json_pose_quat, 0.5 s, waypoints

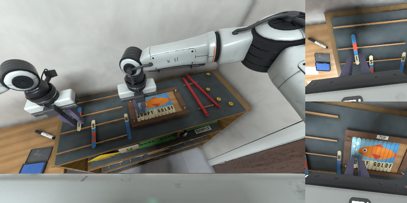R 416 54 38, 0 0 -100, 26 -96 0, 14. L 361 326 38, 0 0 -100, 33 -95 0, 24. Base. Head 0 54. Camera 143 0 488, 58 0 -81, 0 -100 0
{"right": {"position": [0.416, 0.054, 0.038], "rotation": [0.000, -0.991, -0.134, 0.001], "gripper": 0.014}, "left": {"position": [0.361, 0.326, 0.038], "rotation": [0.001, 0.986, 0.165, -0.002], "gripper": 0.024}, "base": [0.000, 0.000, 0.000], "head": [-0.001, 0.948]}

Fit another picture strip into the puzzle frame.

{"right": {"gripper": 0.029}, "left": {"position": [0.361, 0.325, 0.032], "rotation": [0.002, 0.986, 0.170, 0.003], "gripper": 0.000}, "head": [-0.003, 0.946]}
